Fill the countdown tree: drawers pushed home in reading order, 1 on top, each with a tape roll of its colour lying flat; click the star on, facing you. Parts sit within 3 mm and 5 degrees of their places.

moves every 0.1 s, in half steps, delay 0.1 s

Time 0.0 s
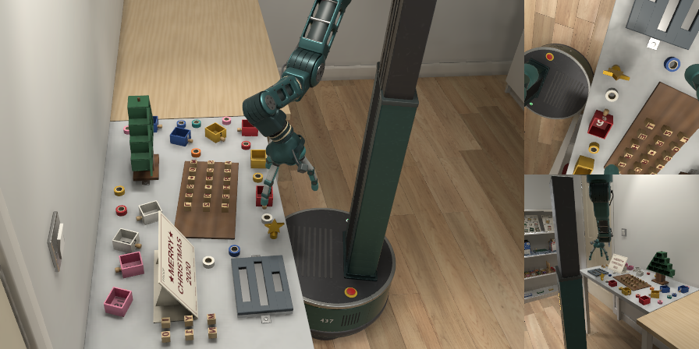C539 R523750544500600500400500508148t500416653i573542653m427542653e537698604

hold
B499500503
B496500509
B493500519
B489500529
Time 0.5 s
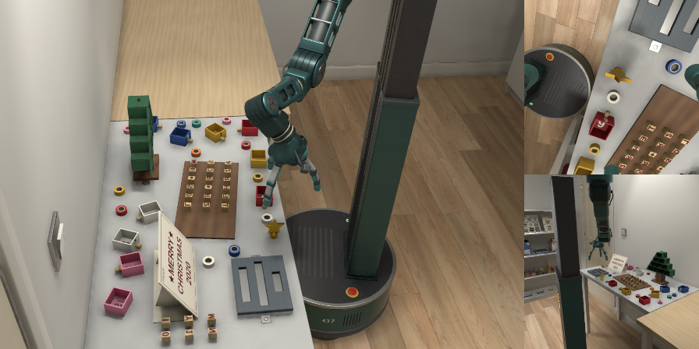C539 R526750544500600500400500506148t500416653i573542653m427542653e538698603

B485499538
R504500499 B481499546
B479499553
R504498500 B476499560
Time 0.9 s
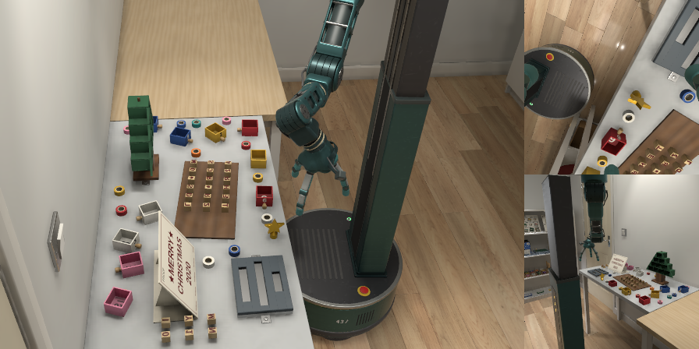C539 R543750538500600500400500496148t500416653i573542653m427542653e550698599

B474498567
B472498572
B470498575
R502500501 B468498578
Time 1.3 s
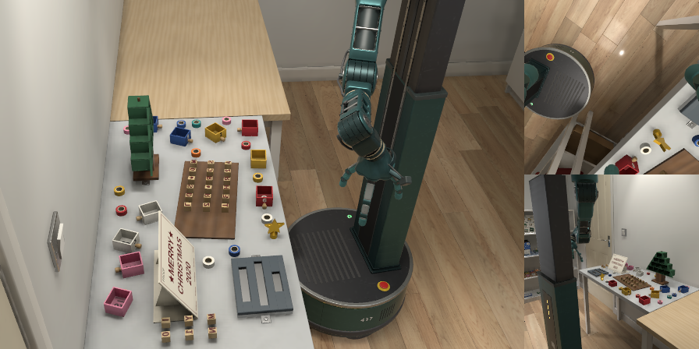C539 R583750532500600500403500474148t500416653i573542653m427542653e572698593

B468497582
B468497583
B468497580
B468497578
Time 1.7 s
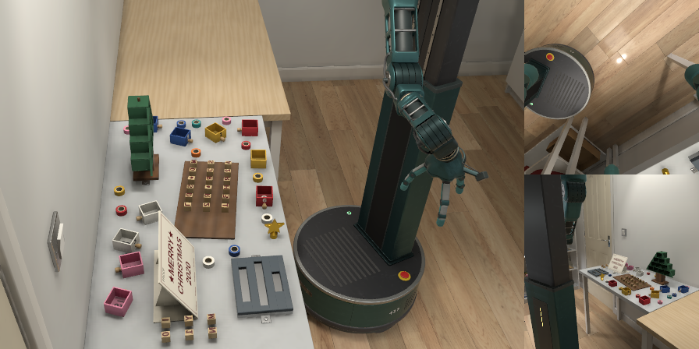C539 R622750535500600500411500453148t500416653i573542653m427542653e601698592

B469498576
B470498573
B473498570
B475498565
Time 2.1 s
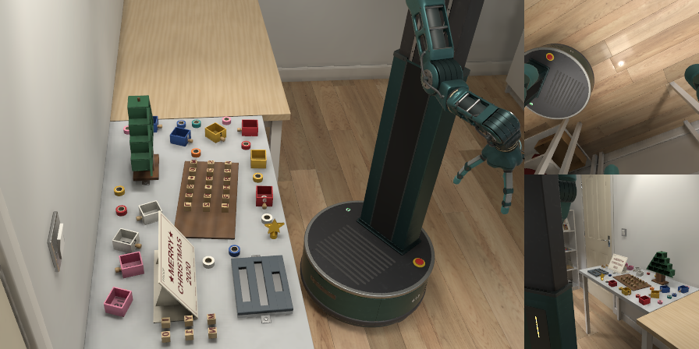C539 R666750550500600500426500432148t500416653i573542653m427542653e628698599

B477498557
B480499549
R496500500 B483499542
B487499534
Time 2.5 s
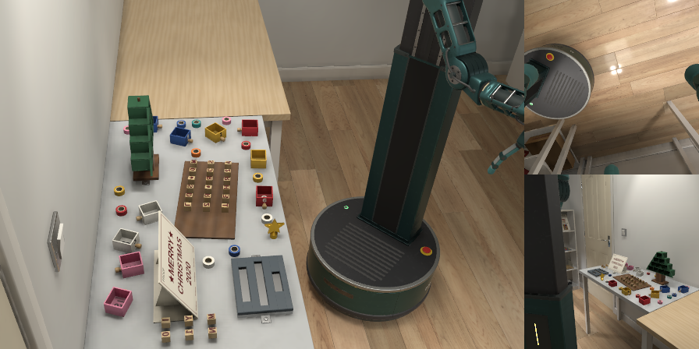C539 R692750565500600500439500421148t500416653i573542653m427542653e647698608

B490499525
B494499516
R497500497
B506499500
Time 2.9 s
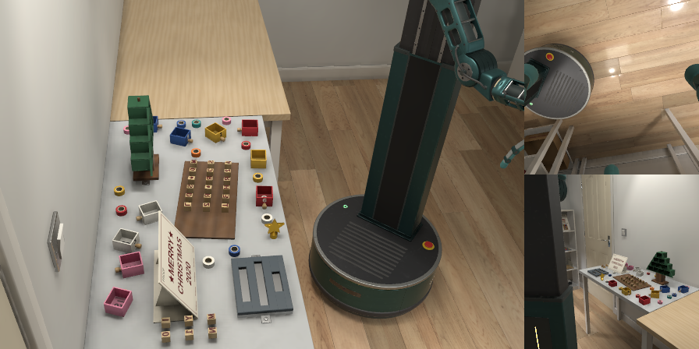C539 R701750572500600500444500417148t500416653i573542653m427542653e655698613

B515499494
B526499492
B536499489
B546499487
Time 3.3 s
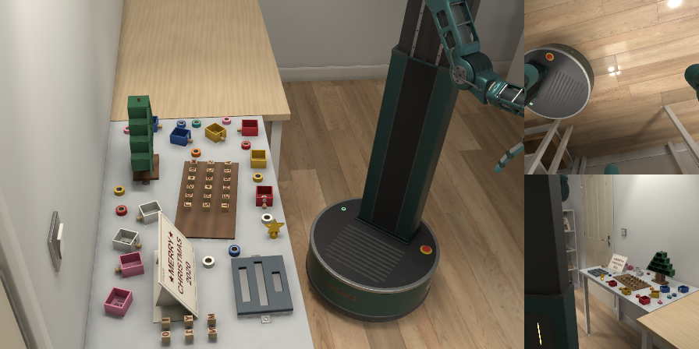C539 R693750564500600500441500419148t500416653i573542653m427542653e650698607

B553499483
R497500497 B559499479
B564499476
B567498474
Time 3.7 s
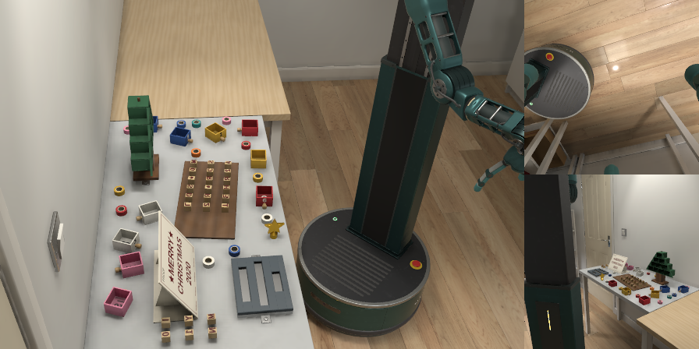C539 R671750541500600500436500423148t500416653i573542653m427542653e633698589

R496500500 B568498472
B567498474
B565499476
B561499477
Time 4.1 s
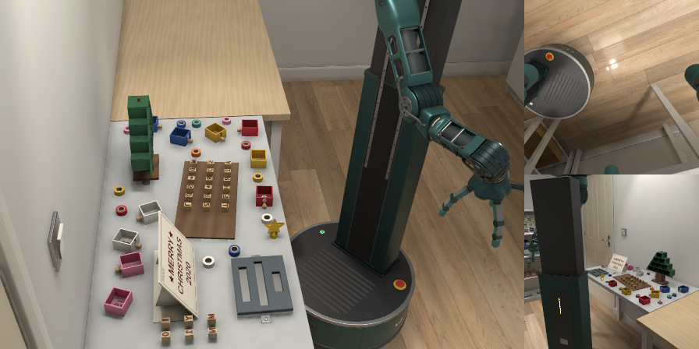C539 R641750515500600500430500429148t500416653i573542653m427542653e608698566

B555499478
R504498503 B547499480
B539500485
B529500489
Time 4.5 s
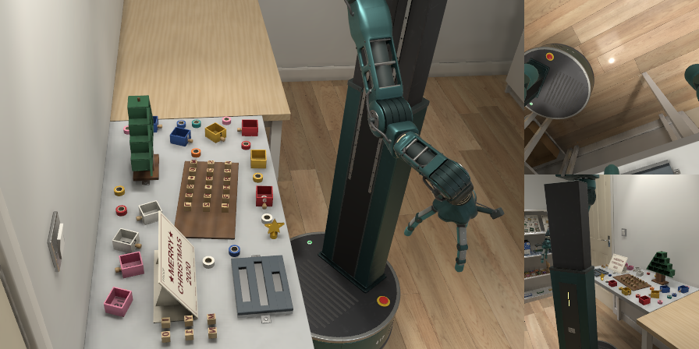C539 R617750496500600500425500433148t500416653i573542653m427542653e586698549

B519500493
B508500496
hold
hold
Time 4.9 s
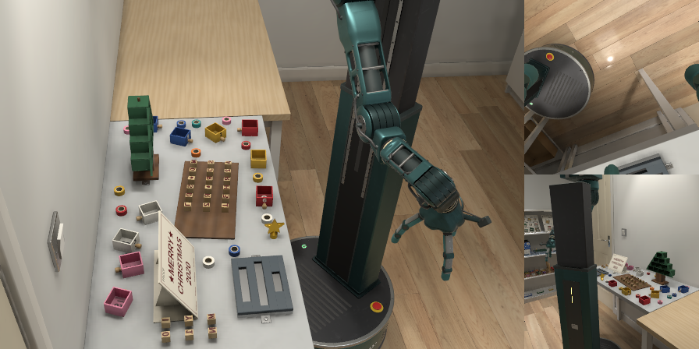C539 R610750491500600500425500434148t500416653i573542653m427542653e578698543

hold
hold
hold
hold
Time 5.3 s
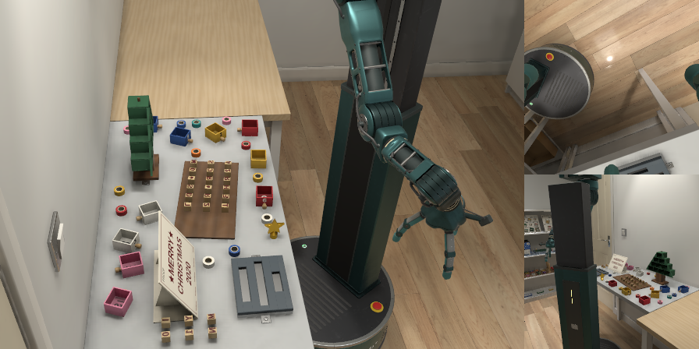C539 R611750492500600500424500434148t500416653i573542653m427542653e578698543

hold
hold
hold
R500506500
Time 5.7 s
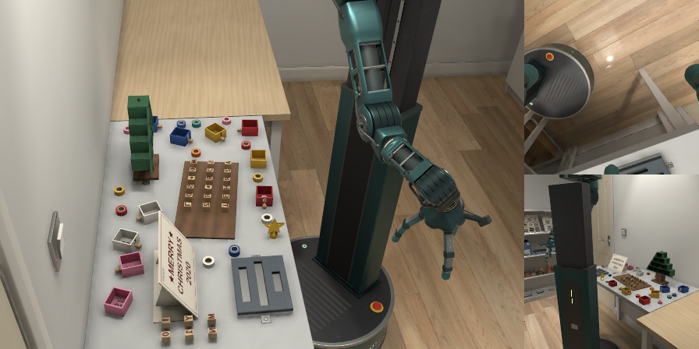C539 R611750492500600500424500435148t500416653i573542653m427542653e578698543

R499518498e500518500
R499530498e500534500
R500540500e500544500
R500548500e500544500
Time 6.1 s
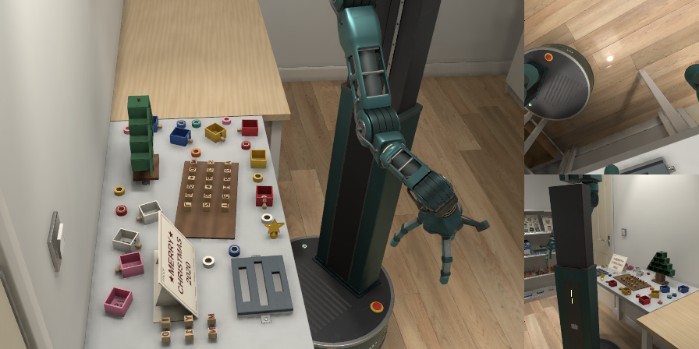C539 R610755491500600500424500435148t500416653i573542653m427542653e578701543

R501552502e498544501
R500550500e500542500
R500546500e500542500
R500542500e500542500
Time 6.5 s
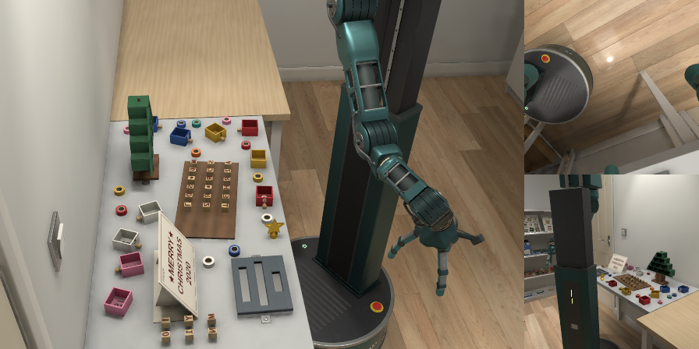C539 R611765491500600500424500435148t500416653i573542653m427542653e578711543

R500540500e500542500
R498540501e500542500
R498540501e500542500
R500540500e500542500
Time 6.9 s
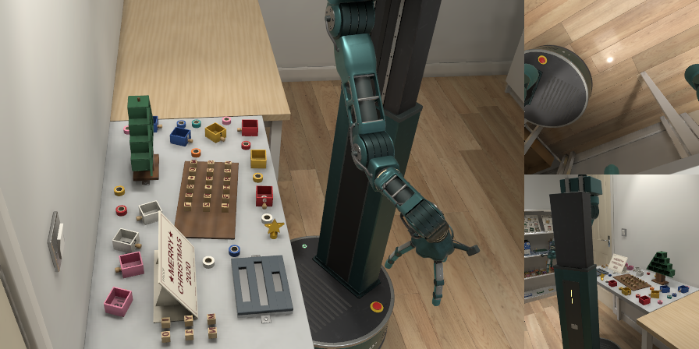C539 R610774491500600500424500435148t500416653i573542653m427542653e578720543

R500540500e500542500
R500540500e500542500
R500540500e500542500
R500534500e500542500
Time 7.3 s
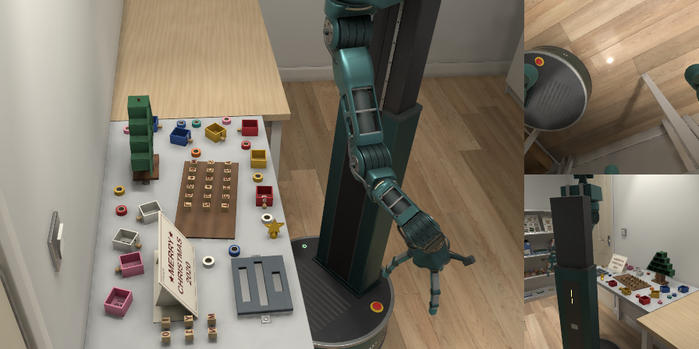C539 R610783491500600500424500435148t500416653i573542653m427542653e578729543

R500522500e500536500
R500510500
hold
hold
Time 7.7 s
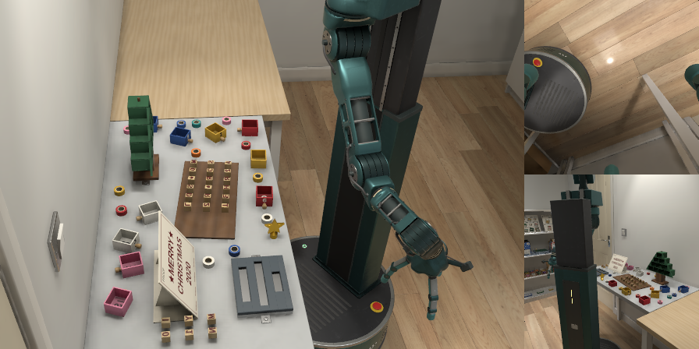C539 R610788491500600500424500435148t500416653i573542653m427542653e578736543

hold
hold
E494500
E472500
E440500
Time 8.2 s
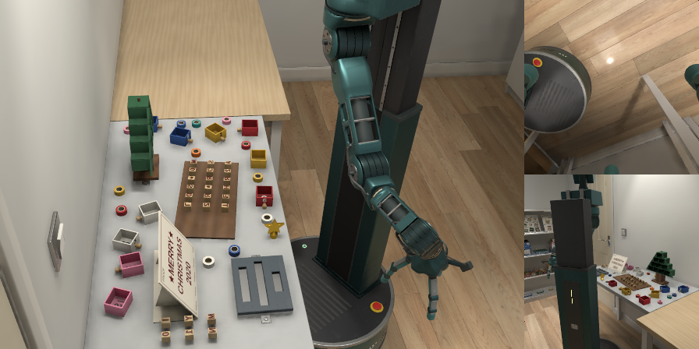C539 R610788491500600500424500435148t500416653i573542653m427542653e578736543

E406500
E381500
E369500
E374500
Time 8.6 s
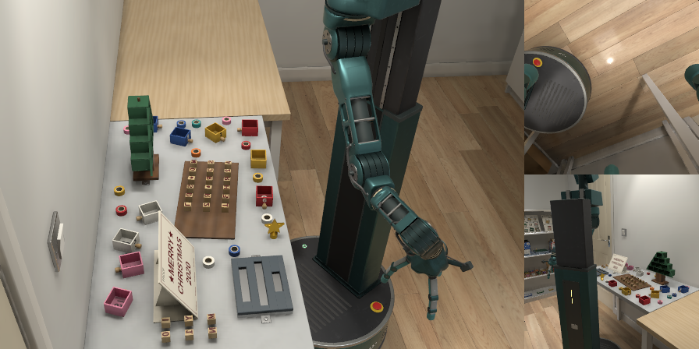C539 R610788491500600500424500435148t500416653i573542653m427542653e578736543

E394500
E428500
hold
hold
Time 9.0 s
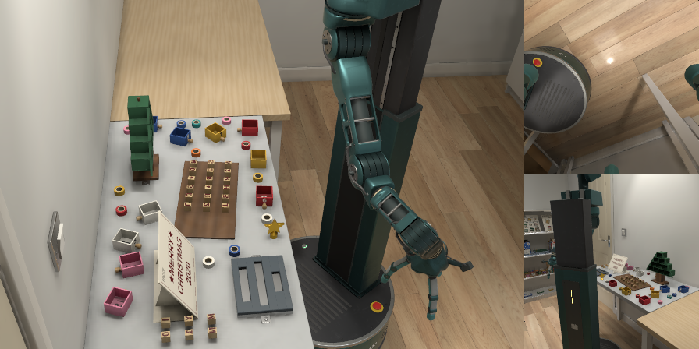C539 R610788491500600500424500435148t500416653i573542653m427542653e578736543

hold
hold
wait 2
R498500502
R489500502498508498500t500506500i495497500m505497500
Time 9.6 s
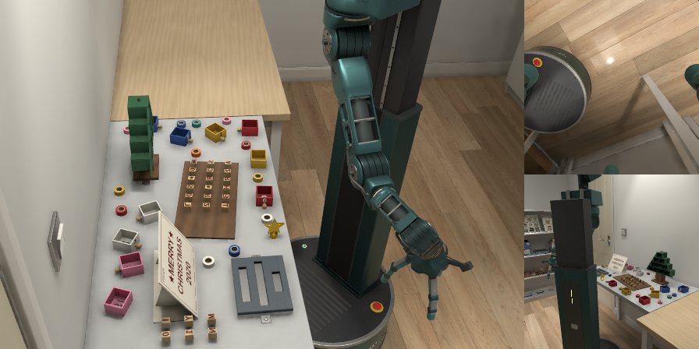C539 R610788491500600500424500435148t500416653i573542653m427542653e578736543

R479500505497516495500t500512500i490494500m510494500
R464498506497526493500t500511500i490494500m510494500
R448496510495534491500t500508500i491495500m509495500
R426490518494544489500t500506500i491495500m509495500
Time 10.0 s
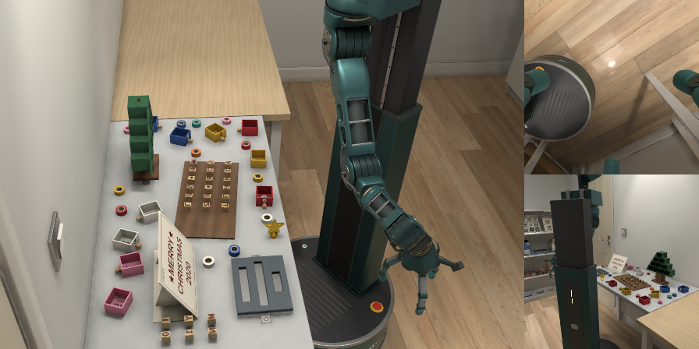C539 R605788492504600498416502446127t500428653i562536653m438536653e574740547

R409486525492552488500t500505500i491495500m509495500
R395482531492554488500t500506500i491495500m509495500
R389478536494556489500t500507500i491495500m509495500
R386474540495554491500t500508500i490494500m510494500
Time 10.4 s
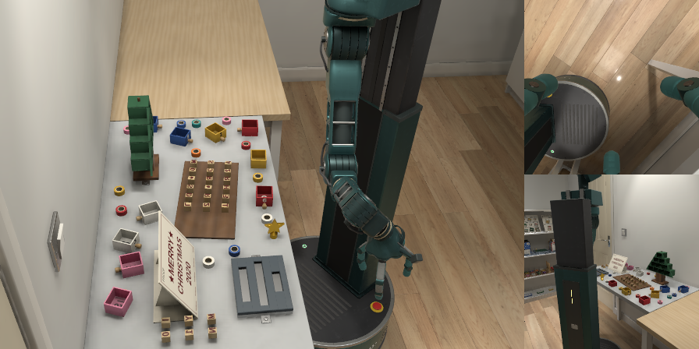C539 R585784498510599489402508481105t500436653i551530653m449530653e562750561

R386474540495552493500t500508500i490494500m510494500
R388474540495550493500t500508500i490494500m510494500
R390474542497548495500t500508500i490494500m510494500
R391474545496546497500t500508500i489494500m511494500
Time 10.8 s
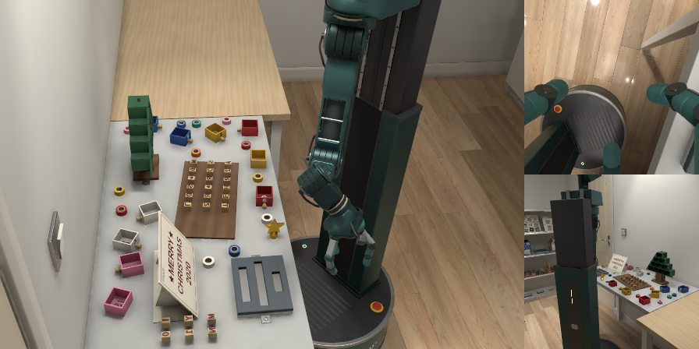C539 R561778506511598481403515519080t500446653i539523653m461523653e554755575

R391474547498546500500t500510500i495497500m505497500
R391476547498546500500t500512500i495497500m505497500
R391478549498546502500t500512500
R391480549499544504500t500503499i494496498m506496498
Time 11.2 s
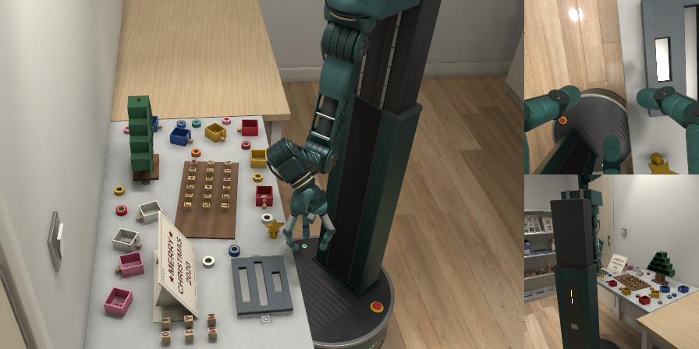C539 R537773516505597475415518550058t500459653i531518653m469518653e551757584

R390482551501544504500t500511497i483490494m517490494
R390486553501542504500t500503499i498499499m502499499
R392490553503540507500t500510498i493496498m507496498
R390494553505538509500t500499502i508505503m491505503
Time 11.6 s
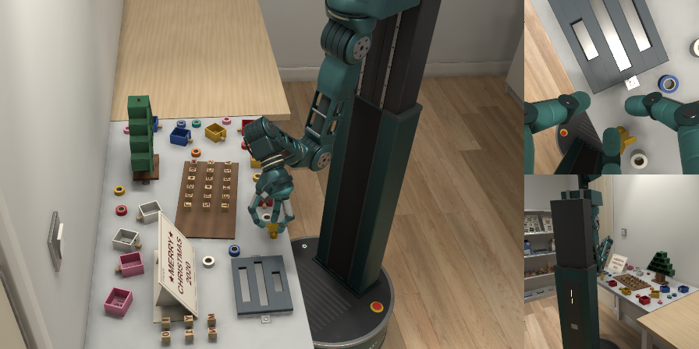C539 R514769528496597475435516574039t500468651i522513650m478513650e547757587

R390498553506536511500t500498501
R390502553508534512500m493504502
R390504553510534512500
R390508553510532512500
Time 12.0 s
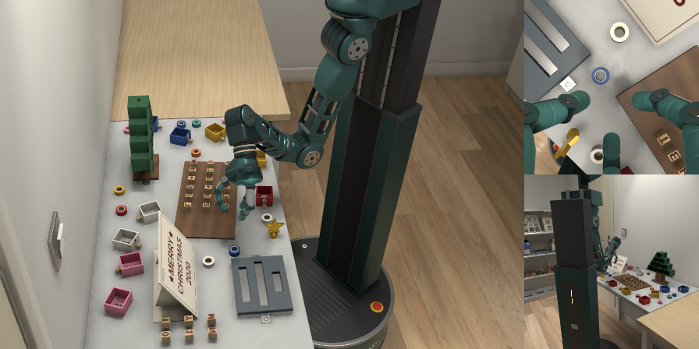C539 R493769538485597480453511588048t500467652i527516652m472516652e540755588

R390510553512532514500
R390512551516532515500
R389516548517532517500
R389520544517532517500
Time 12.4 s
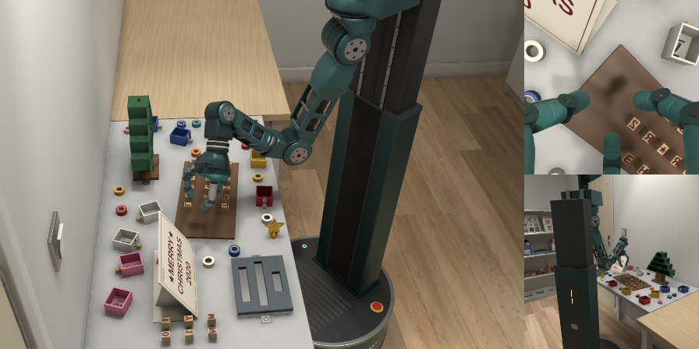C539 R470771550473596493475500597049t500467652i528516653m472516652e532753588

R388522542519532519500
R388526542523532520500
R388528540525532522500
R390530539526530525500
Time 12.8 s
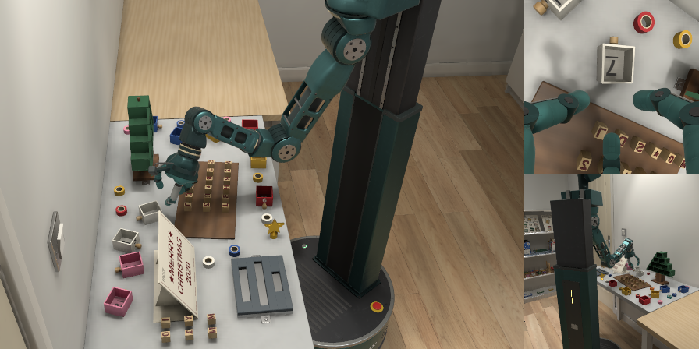C539 R443776561462591518503482598049t500467652i528516653m471516652e524749587

R391532537526530525500
R396532538526528527500
R405532537526524529500
R417526535522518526500
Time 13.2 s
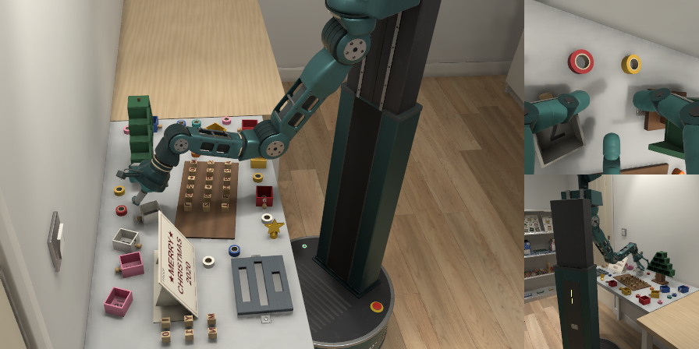C539 R420783571454578543529468590049t500467652i528516653m471516652e515744583

R430516533520512524500
R448512530515506517500
R465514525511502510500
R478516523505500505500
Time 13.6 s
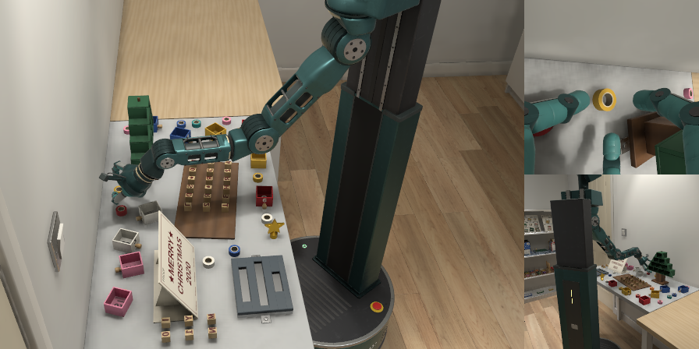C539 R407787578449565556542462582049t500467652i528516653m471516652e507738581

R487518518
R494512511
hold
hold
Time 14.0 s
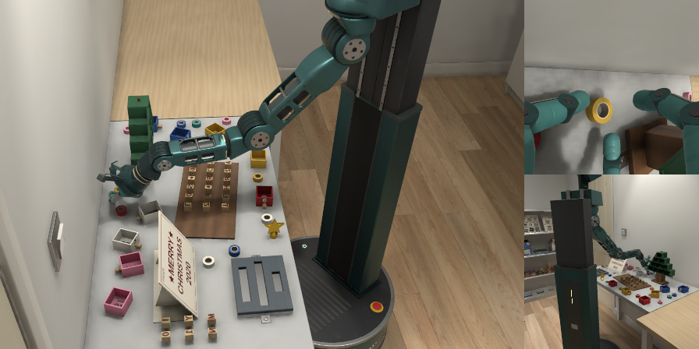C539 R404789582448563557543461582049t500467652i528516653m471516652e504736582

hold
hold
R498506502
R497514506
R493522515
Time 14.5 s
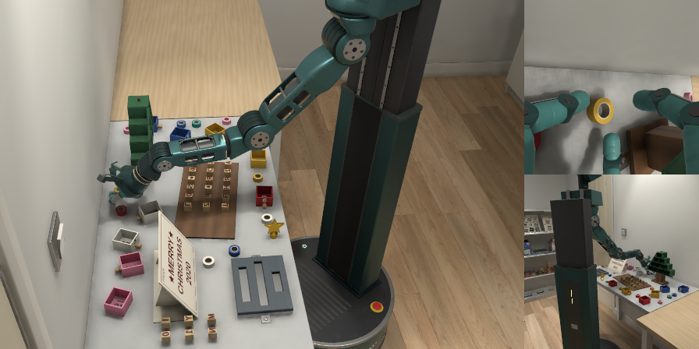C539 R404790582448563557542461582049t500467652i528516653m471516652e504735582

R490528525t500502500i497499500m502499500
R490526525t500504500i496498500m504498500
R493518517
R496508510t500501500i497498499m503498499
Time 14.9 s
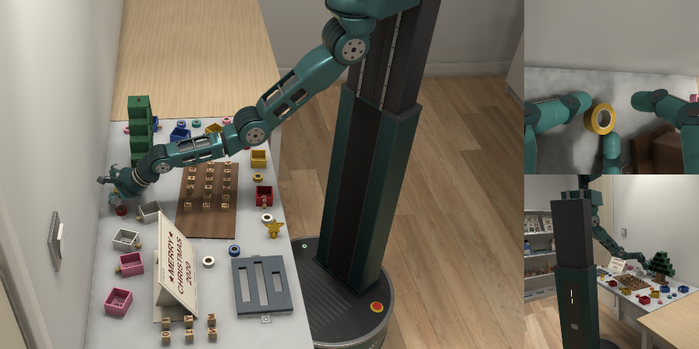C539 R402796586448563557543461582044t500470652i526515653m474515652e501733583

Rt500505499i492496498m507496498
Rt500506498i491495497m508495497
Rt500504499i495497498m505497498
Rt500503499i497498499m504498499
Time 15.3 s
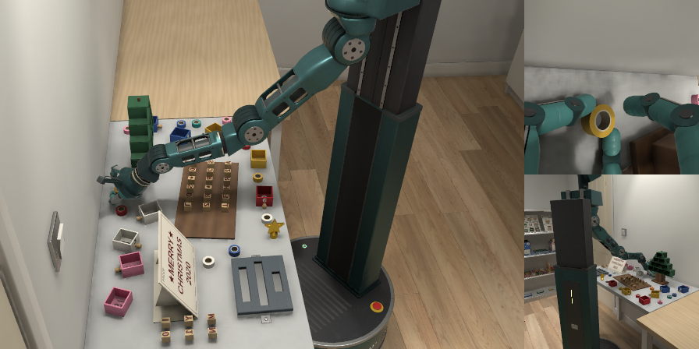C539 R402796587448563557542461582031t500474651i518510650m479512651e501732584

hold
Rt500504499i498499500m505497499
hold
Rt500505499i498499500
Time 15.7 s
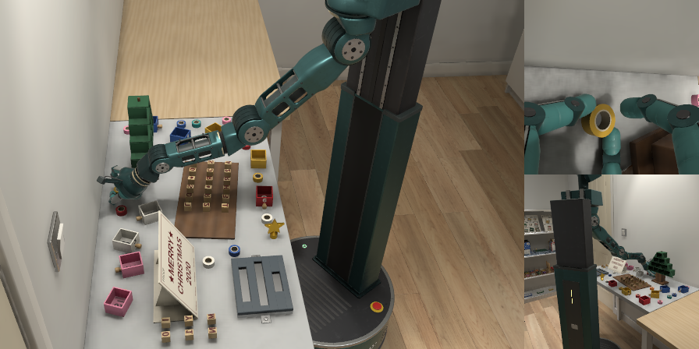C539 R402796587448563557542461582029t500474651i516509650m479512651e501732584

Rm506497498
R500498498t500506498i498499499
R504490490m507496497
R510480479
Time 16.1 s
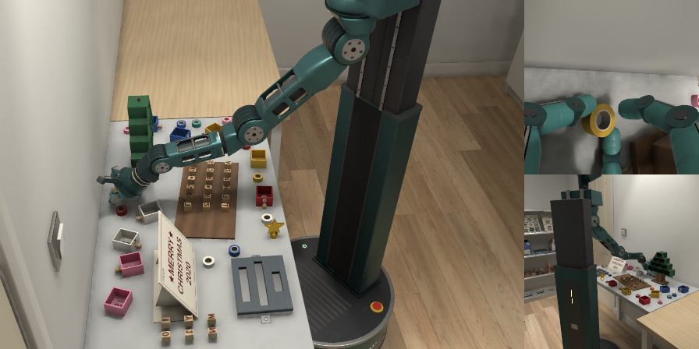C539 R402796587448563557542461582027t500474652i514508649m479512652e501732584

R516466464500500502500
R526452454
R541444448
R557442451500498500500
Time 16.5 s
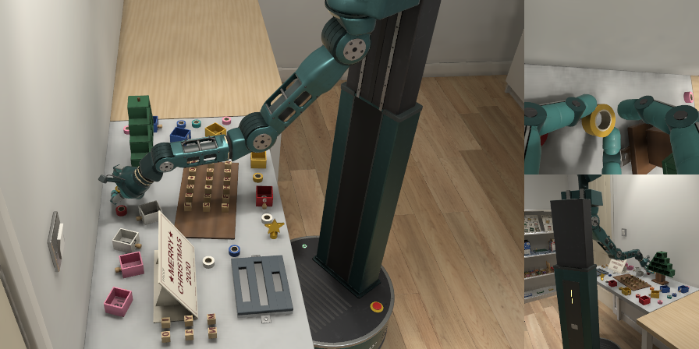C539 R406788579447563557542462582027t500475651i514508649m479512651e506737581

R571446463502498500500
R581450477502498500500
R588454492502498502500
R592460509502496500500
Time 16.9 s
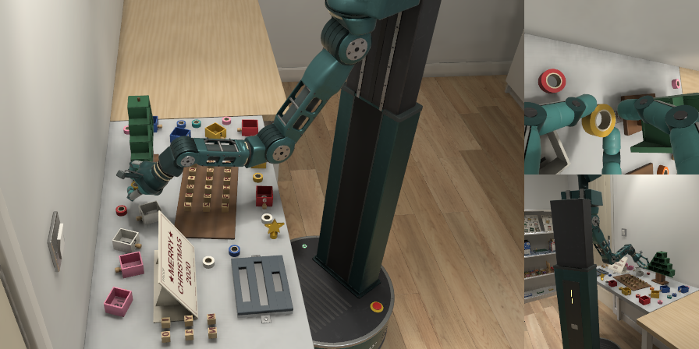C539 R420777572446563556541462583027t500475651i514508649m479512651e518745580

R591472537
R586486569500500498500
R571502597501502496500
R554514612503504492500
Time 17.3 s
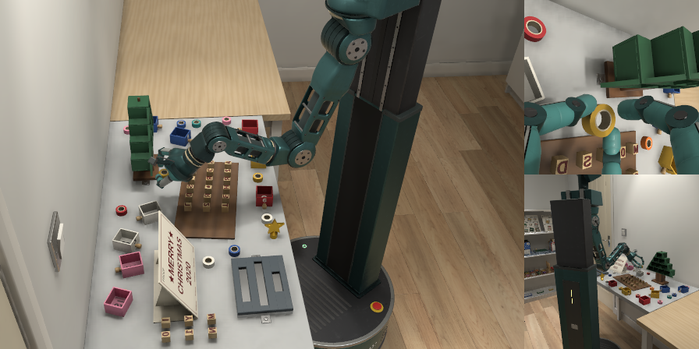C539 R441771581444563554539462584027t500475651i514508649m479512651e534754587

R541524618506506487500
R534526613507506485500
R528524600507506485500
R521518579507504485500
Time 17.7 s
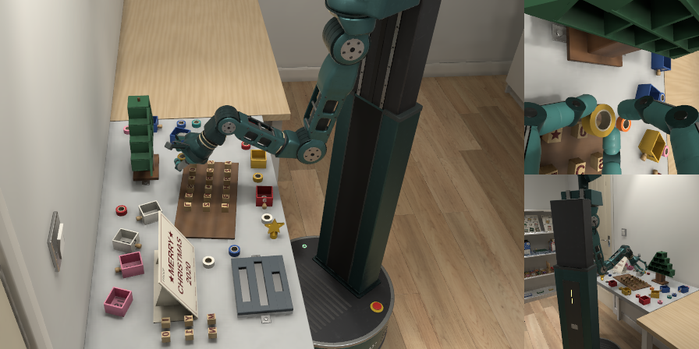C539 R450776606452566558538456581027t500475651i514508649m479512651e544757595

R513510545
R504504515
hold
hold
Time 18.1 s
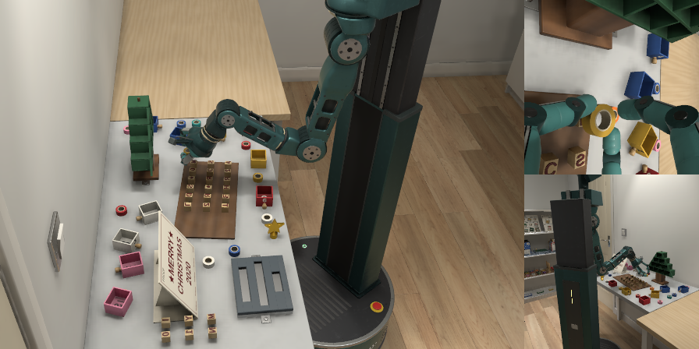C539 R453778614456567560536452580027t500475651i514508649m479512651e545757597

R500498500
R500490500500500498500e496492499
R500478500e496478499
R498464500e498464500
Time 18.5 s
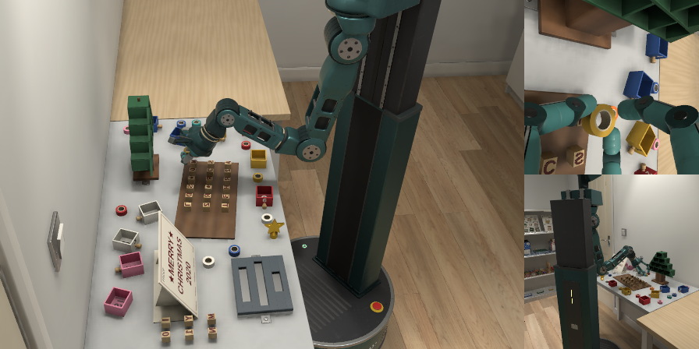C539 R453776614456567560536452580027t500475651i514508649m479512651e544757597

R500454500e498458500
R500448500e496458499
R500452500e498458500
R500456500e500458500
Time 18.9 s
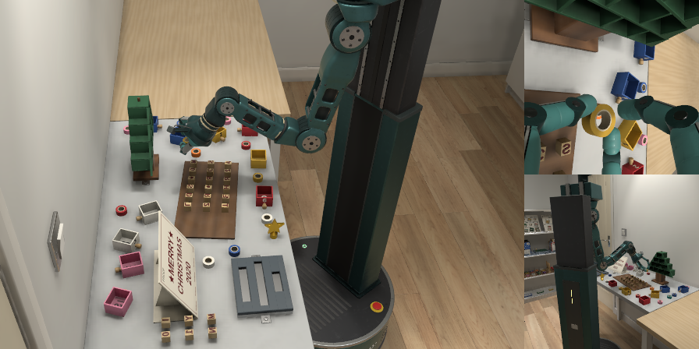C539 R452766614456567560536452580027t500475651i514508649m479512651e544748597

R500460500e502458500
R500458500e502458500
R500458500e502458500
R500456500e500458500
